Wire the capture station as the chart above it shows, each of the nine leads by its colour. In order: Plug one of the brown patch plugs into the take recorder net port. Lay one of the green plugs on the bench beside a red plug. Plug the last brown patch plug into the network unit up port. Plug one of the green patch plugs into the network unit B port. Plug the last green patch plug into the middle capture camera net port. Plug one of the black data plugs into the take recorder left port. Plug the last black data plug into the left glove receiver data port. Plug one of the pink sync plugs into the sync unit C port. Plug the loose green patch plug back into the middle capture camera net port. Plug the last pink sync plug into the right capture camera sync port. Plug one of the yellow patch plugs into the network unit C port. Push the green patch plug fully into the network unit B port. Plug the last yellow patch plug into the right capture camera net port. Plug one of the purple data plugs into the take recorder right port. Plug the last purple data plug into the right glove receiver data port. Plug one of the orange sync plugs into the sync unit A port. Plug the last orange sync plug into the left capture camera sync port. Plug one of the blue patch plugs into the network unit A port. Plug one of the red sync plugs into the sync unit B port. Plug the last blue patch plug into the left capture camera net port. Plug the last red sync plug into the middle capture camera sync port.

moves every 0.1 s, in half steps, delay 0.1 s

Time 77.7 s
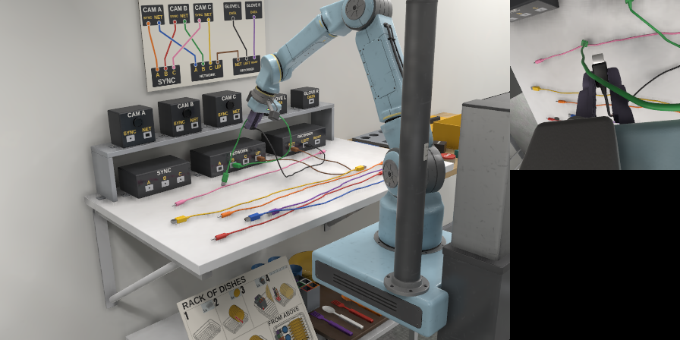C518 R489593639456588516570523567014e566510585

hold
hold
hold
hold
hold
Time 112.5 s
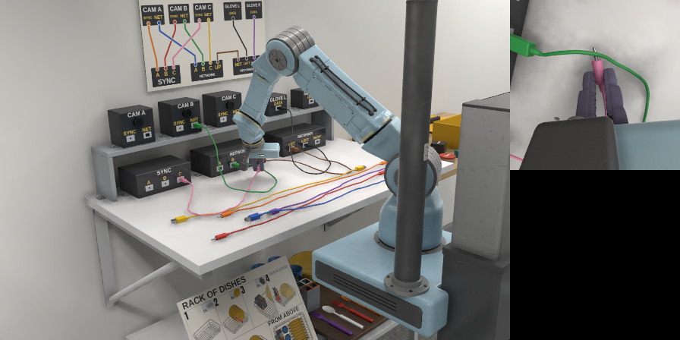C518 R495629652506590542599500486010e519530574

R504442498500462502500
R502442496500462502500
R502440492500462500500
R501442490500462500500
R499442488500462500500
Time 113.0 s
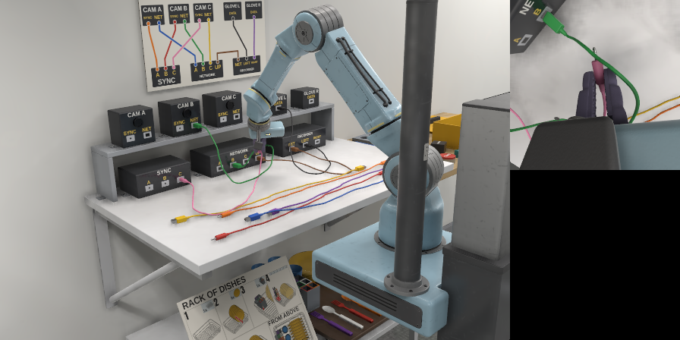C518 R496613651491590541597500523010e537518575

R497442490498462500500
R490442499498462500500
R477446513500462500500
R450458539500470502500
R432472562500480502500
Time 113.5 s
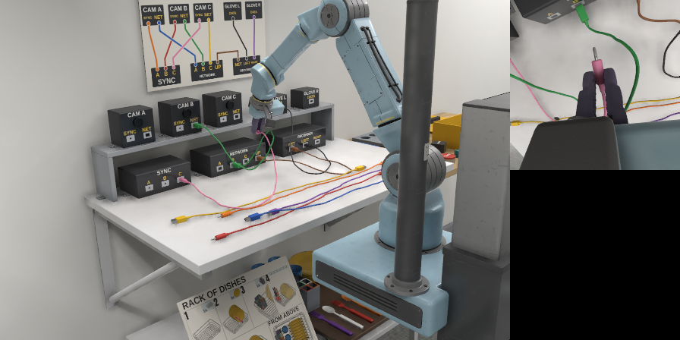C518 R493597650477591535583499556010e551511577

R426490569500490500500
R432498564500496500500
R449502551
R466504536
R485502517
